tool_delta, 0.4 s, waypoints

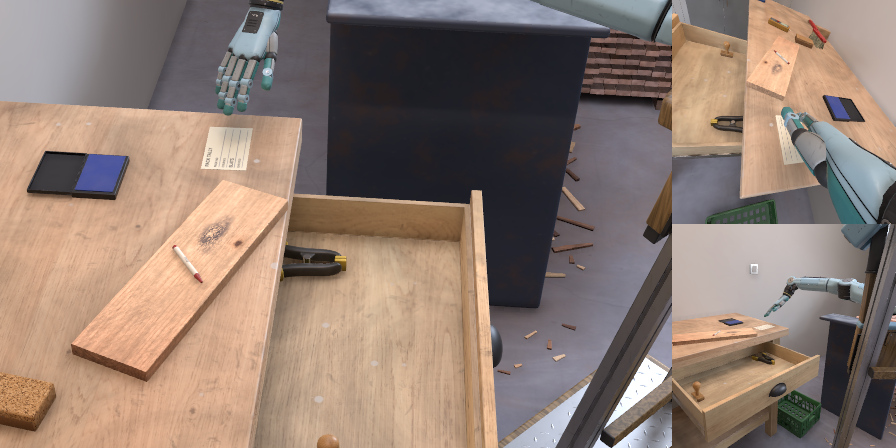R -85 1017 1642, 24 97 -5, -55 10 -83, 28, tips 58 103 74, 26 139 101, 4 152 104, -17 141 102, -40 115 92. Camera 1249, 2 63 78, 100 -3 0

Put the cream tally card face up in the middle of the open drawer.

R494502523500500500502t498501500i500504496m500501498r500504496l500507493
